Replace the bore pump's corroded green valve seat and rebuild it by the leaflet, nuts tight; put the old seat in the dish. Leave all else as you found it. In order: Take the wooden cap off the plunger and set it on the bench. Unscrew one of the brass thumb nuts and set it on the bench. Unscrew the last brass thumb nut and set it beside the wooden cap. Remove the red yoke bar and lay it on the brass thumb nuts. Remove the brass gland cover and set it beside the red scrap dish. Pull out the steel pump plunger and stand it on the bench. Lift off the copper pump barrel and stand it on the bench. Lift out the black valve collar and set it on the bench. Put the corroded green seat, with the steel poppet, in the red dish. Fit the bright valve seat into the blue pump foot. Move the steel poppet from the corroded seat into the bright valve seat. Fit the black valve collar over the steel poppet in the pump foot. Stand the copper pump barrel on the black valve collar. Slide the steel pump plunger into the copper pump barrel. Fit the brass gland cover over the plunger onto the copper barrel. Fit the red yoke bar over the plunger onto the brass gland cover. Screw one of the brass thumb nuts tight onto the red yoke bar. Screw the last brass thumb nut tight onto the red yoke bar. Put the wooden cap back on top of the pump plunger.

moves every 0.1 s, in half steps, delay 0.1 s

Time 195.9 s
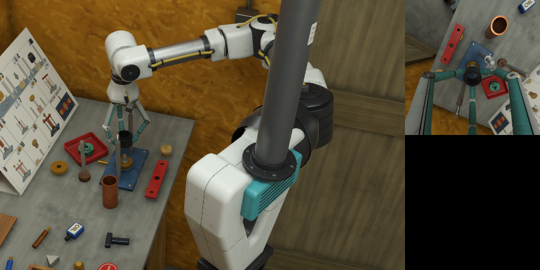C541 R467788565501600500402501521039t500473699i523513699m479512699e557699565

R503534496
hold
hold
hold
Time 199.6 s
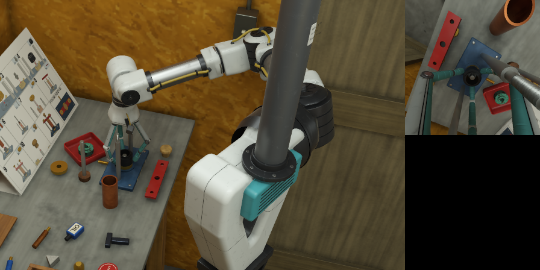C541 R467803565500600500402500521047t500468699i526515699m475514699e556704564

R500496498
Ri502501500
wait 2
R500496498
R500488498
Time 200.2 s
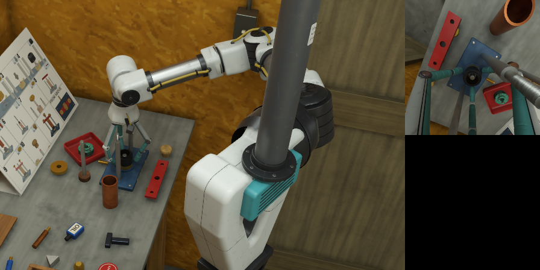C541 R467802565500600500402500521055t500466699i529517699m470517700e556704564

R501476496
R501454496
R501434496
R501410496
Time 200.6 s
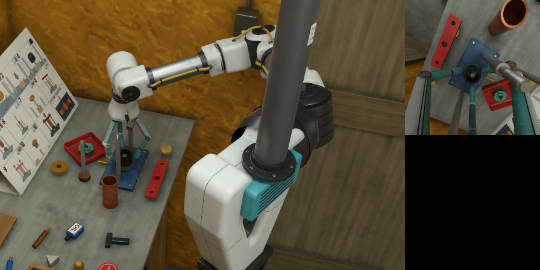C541 R467795565500600500402500522055t500466699i529517699m470517700e557702565

R499390496
R499376496e511448510
R501372496e509444509
R499380482
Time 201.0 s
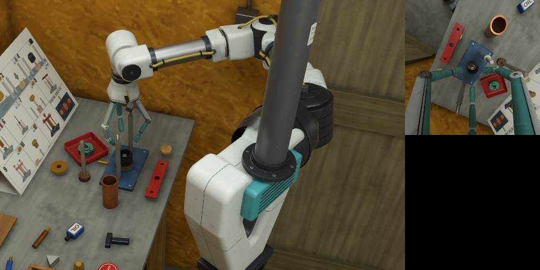C541 R467778565500600500402499521055t500466699i529517699m470517700e559694566

R496394461
R488414431
R484436405
R481462388
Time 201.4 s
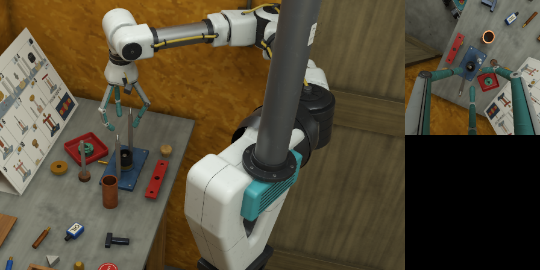C541 R466763557500600500402500521055t500466699i529517699m470517700e557689567

R482488382
R483520388e460510494
R483550398
R487578415
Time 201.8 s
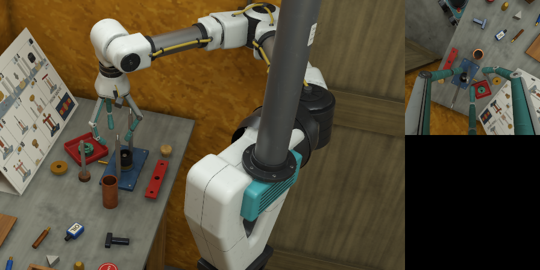C541 R462765539500600501402500521055t500466699i529517699m470517700e549690566

R490598436
R494598459
R497588477
R500566490
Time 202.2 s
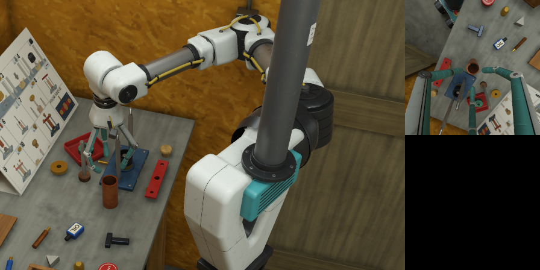C541 R461780531501600500402501521055t500466699i529517699m470517700e545698564

R501546496
R503526496
R501512496
hold
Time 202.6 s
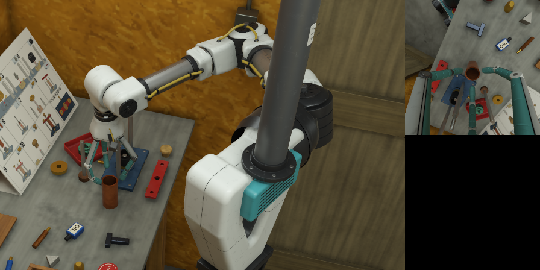C541 R461786530500600500402500521055t500466699i529517699m470517700e545702563

hold
hold
R500508498
R502520498
R502540498
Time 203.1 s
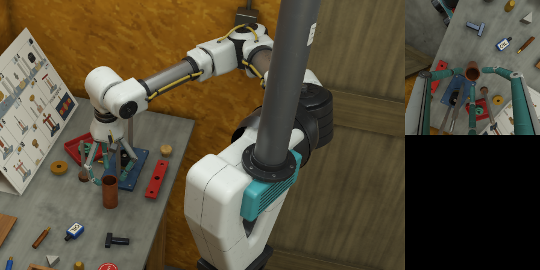C541 R461788530500600500402500521055t500466699i529517699m470517700e545703563

R502554498
R500558498e501524494
R500552498e499520494
R501542496
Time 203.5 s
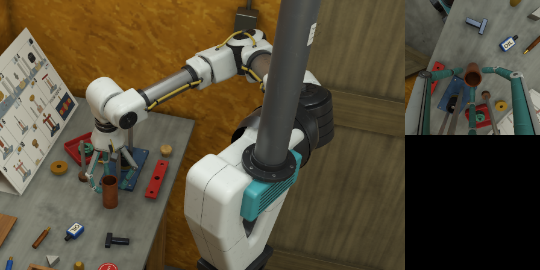C541 R461798530500600500402500522055t500466699i529517699m470517700e545706562

R501530496
hold
R500506498
hold
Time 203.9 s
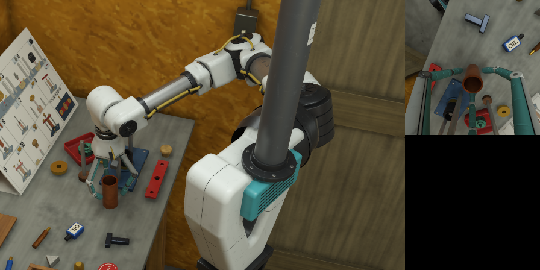C541 R461801530500600500402500521055t500466699i529517699m470517700e545708561

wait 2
Rt500502500i498499500m503499500
Rt500504500i496498500m504498500
Rm504498500
Rt500504500i496498500m504497500
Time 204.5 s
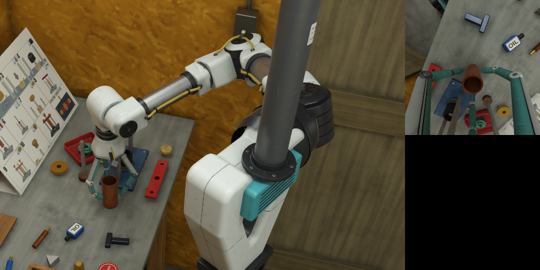C541 R461801530500600500402500521049t500469699i527515699m473515700e545708561

Rt500504500i496498500m504497500
Ri496498500m504498500
Rt500504500i496498500m504498500
Rt500504501i501500500m501500500
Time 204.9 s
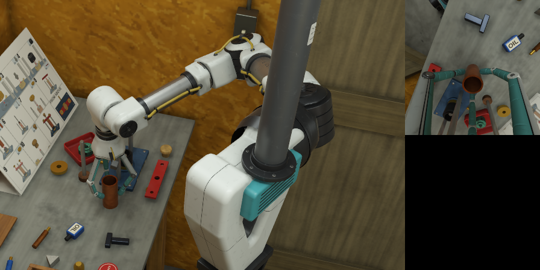C541 R461801530500600500402500521040t500474700i523514700m477513700e545708561

Rt500499500i499499499m502499499
Rt500506498i489494497m512494497
Rt500513495i480488493m520488493
Rt500518495i476486492m524486492
Rt500518495i475486491m524486491
hold
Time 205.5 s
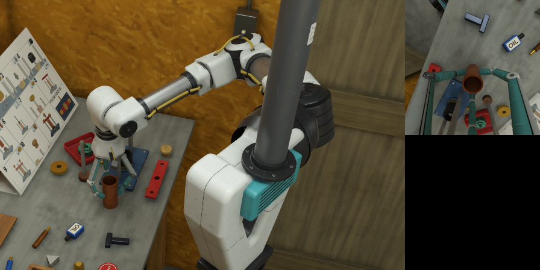C541 R461801530500600500402500521037t500475698i522513699m479512699e545708561

hold
R500486498m524487491
R500474498
R498452498
R499430496
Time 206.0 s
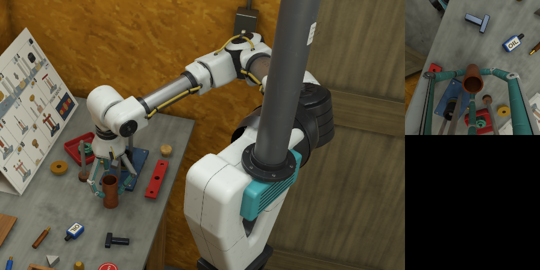C541 R461799531500600500402500521037t500475698i522513699m479512699e545707562

R500400498
R502376502e508442515
R503362509e513428518
R504358515
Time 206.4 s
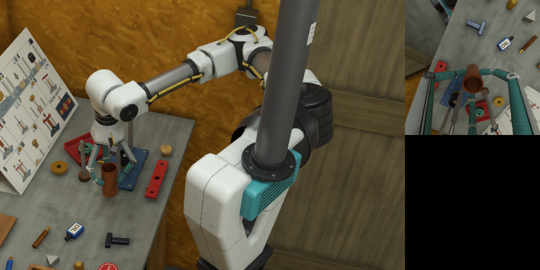C541 R461781531500600500402500521037t500475698i522513699m479512699e546699564

R505358523
R505360531
R509370546i476485491
R513382561
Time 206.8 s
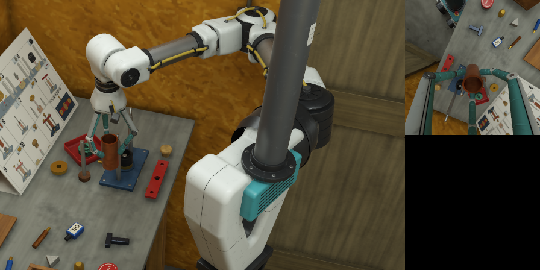C541 R462761536500600500402500521037t500475698i522513699m479512699e549688566

R515412573
R516442583
R518482596e540492504
R518514604e540502504
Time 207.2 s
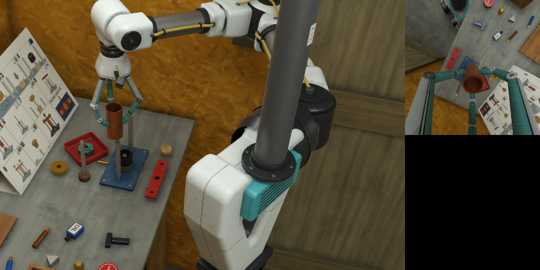C541 R464748548500600500402500521037t500475698i522513699m479512699e554683567

R518546594e534512503
R517572573
R509592546
R505608521
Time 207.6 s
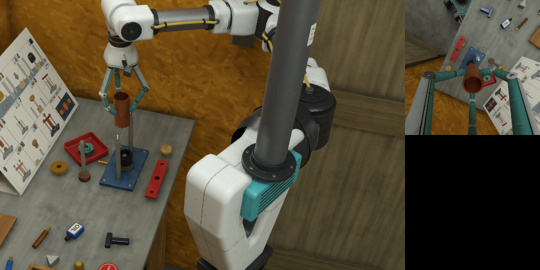C541 R467756563500600500402500521037t500475698i522513699m479512699e559686567

R503616505m525488491
R500612498
R501588496
R501562496
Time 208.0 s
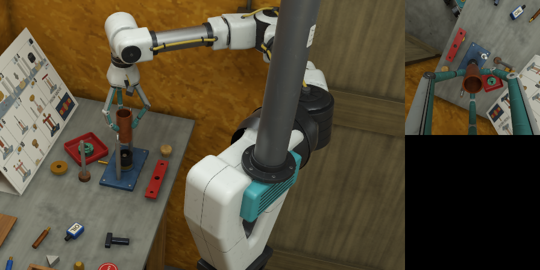C541 R467775565501600500402501522037t500475698i522513699m480512699e559695566

R501532496
R501512496
R501502496
hold
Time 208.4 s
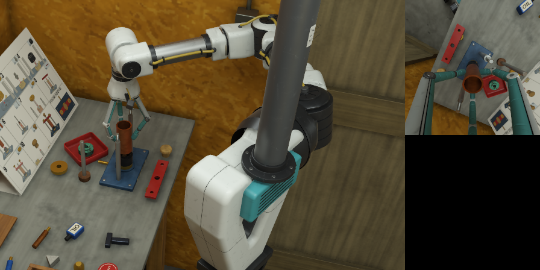C541 R468782565500600500402500521037t500475698i522513699m480512699e559697566

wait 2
R501496496
R500498498
R500502498
R500504498
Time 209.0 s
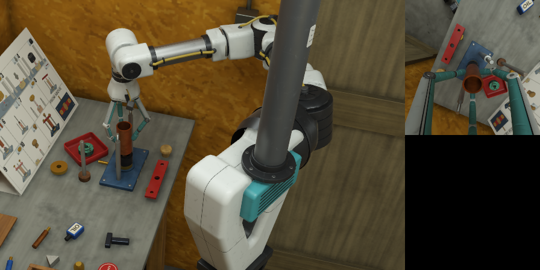C541 R467782565500600500402500521037t500475698i522513699m480512699e559697566

R500506498
R500506498e502500498
R500506498e502500498
R500508498
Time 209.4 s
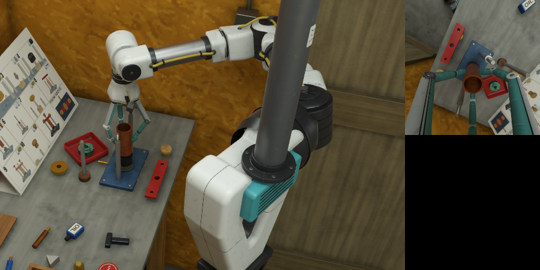C541 R467784565500600500402500522037t500475698i522513699m480512699e558697566

R501508496
R501506496
R501504496m524487491
R501504496
